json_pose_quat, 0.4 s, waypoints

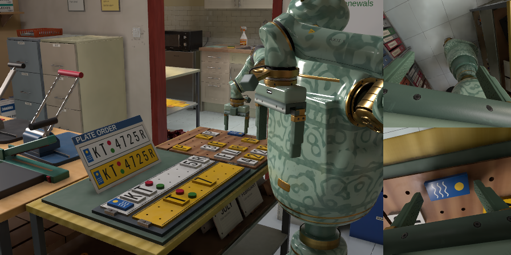R -105 -756 49, 2 0 -100, -60 80 -1, 91. L 364 266 357, 0 0 -100, 0 -100 0, 110. Base. Camera 839 952 629, -37 -89 -28, -92 39 -1
{"right": {"position": [-0.105, -0.756, 0.049], "rotation": [0.009, -0.317, 0.949, -0.003], "gripper": 0.091}, "left": {"position": [0.364, 0.266, 0.357], "rotation": [0.000, 1.000, 0.000, -0.001], "gripper": 0.110}, "base": [0.000, 0.000, 0.000]}

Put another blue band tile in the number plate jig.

{"right": {"position": [-0.106, -0.754, 0.035]}}
